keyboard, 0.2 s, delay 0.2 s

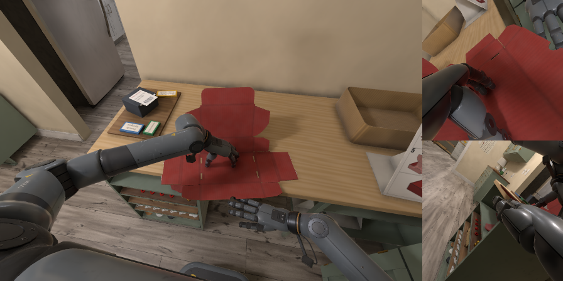R 145 669 184, -35 92 15, -84 -39 37, 28, tips 57 103 74, 33 143 96, 6 153 102, -22 143 99. L 37 590 378, 1 100 2, -100 1 -7, 82, tips 17 4 124, 28 -95 125, 6 -95 124, -17 -97 121. Base. Head 12 50. Camera 1408, 0 77 64, 100 0 0

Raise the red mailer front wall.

R> a1 r18 w17 ring 0 2 -2 L> x17 thumb 0 1 0 index 0 -1 0
